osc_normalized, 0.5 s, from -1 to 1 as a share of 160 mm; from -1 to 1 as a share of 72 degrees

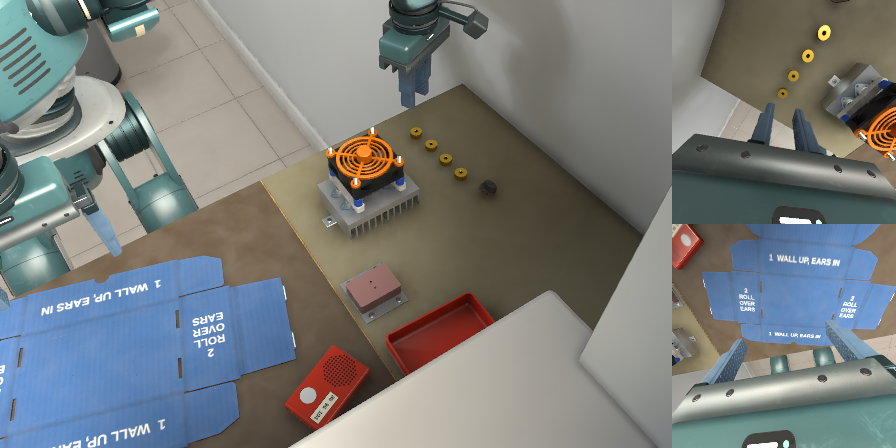R 417 13 988, 0 0 -100, 0 -100 0, 110. L 298 541 876, 1 0 -100, 38 -93 1, 26. Base. Camera 872 148 1459, -57 23 -79, 49 87 -10

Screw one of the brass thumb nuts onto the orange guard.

[0.000, 0.000, 0.000, 0.000, 0.000, 0.000, -1.00, -0.002, 0.012, -0.299, -0.001, -0.003, 0.130, 0.52, 0.000, 0.000, 0.000]
